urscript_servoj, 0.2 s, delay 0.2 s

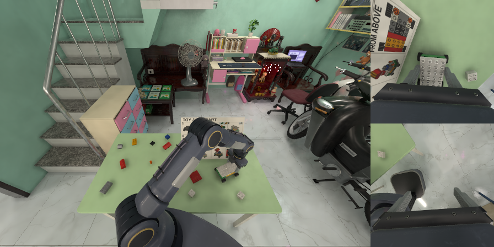R joints 10 -17 -26 115 -25 70 -24, 221 -441 1015, 0 1 -100, -10 -99 -1, 110. L joints -31 70 -3 67 -18 54 -2, 524 -80 789, 0 0 -100, -69 -72 0, 63. Torso joints 484. Base. Camera 48 32 1504, 67 30 -68, 40 -91 0
servoj([0.1713, -0.2964, -0.4602, 1.9989, -0.4314, 1.2234, -0.4129]) # right
rq_move(0) # right
servoj([-0.5328, 1.2285, -0.0502, 1.1744, -0.3218, 0.9387, -0.0330]) # left
rq_move(109) # left
set_torso([0.484])
set_base([0.000, 0.000, 0.0000])

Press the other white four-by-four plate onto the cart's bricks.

servoj([0.1708, -0.2935, -0.4606, 1.9971, -0.4305, 1.2232, -0.4130]) # right
servoj([-0.5298, 1.2425, -0.0515, 1.1698, -0.3231, 0.9293, -0.0327]) # left
rq_move(135) # left
set_base([0.000, 0.000, -0.0003])
